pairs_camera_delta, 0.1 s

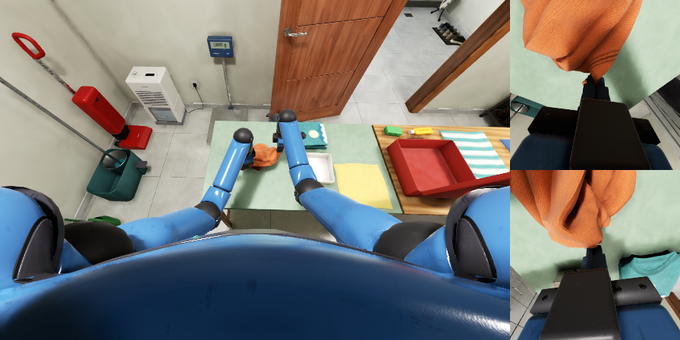R 130 -109 897, 0 45 89, 0 -89 45, 4. L -46 -24 865, 0 46 89, 37 83 -42, 7. Base. Head 0 63. Camera 1663, 0 -45 -89

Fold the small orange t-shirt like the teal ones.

R: position x=-1 y=-1 z=-1 rotation rx=+0.3 ry=-0.1 rz=+0.3 grip=-4 | L: position x=+0 y=-1 z=-1 rotation rx=+0.2 ry=+0.2 rz=-0.1 grip=+1 | base forward=+0 left=+0 turn_left=+0.0 | head pan=+0.1 tilt=+0.0
